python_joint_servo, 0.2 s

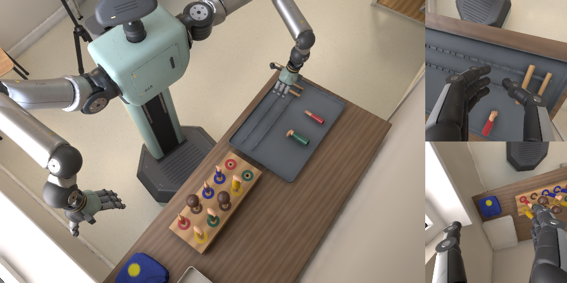R joints -6 141 11 103 -77 49 27, 431 -440 463, 0 0 -100, 0 100 0, 126, tips 0 -75 145, 23 74 147, 0 74 147, -23 74 147. L joints 76 93 -96 109 -70 9 36, 327 474 87, -7 -24 -97, -37 91 -20, 21, tips 0 20 145, 23 -18 146, 0 -18 146, -23 -19 146. Torso joints 771. Base. Camera 882 -292 1454, -37 24 -90, 64 76 -6
right.servo_j([-0.097, 2.458, 0.195, 1.799, -1.342, 0.860, 0.472])
right.gripper.move(0.126)
right.move_thumb(0.000, -0.075, 0.145)
right.move_index(0.023, 0.074, 0.147)
right.move_middle(0.000, 0.074, 0.147)
right.move_ring(-0.023, 0.074, 0.147)
left.servo_j([1.319, 1.621, -1.682, 1.897, -1.224, 0.150, 0.627])
left.gripper.move(0.021)
left.move_thumb(0.000, 0.020, 0.145)
left.move_index(0.023, -0.018, 0.146)
left.move_middle(0.000, -0.018, 0.146)
left.move_ring(-0.023, -0.019, 0.146)
torso.move(0.771)
base.move(0.000, 0.000, 0.000)

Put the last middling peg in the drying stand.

right.servo_j([-0.095, 2.467, 0.193, 1.790, -1.345, 0.871, 0.463])
left.servo_j([1.325, 1.686, -1.722, 1.916, -1.173, 0.029, 0.490])
left.move_index(0.023, -0.018, 0.147)
left.move_middle(0.000, -0.018, 0.147)
torso.move(0.767)
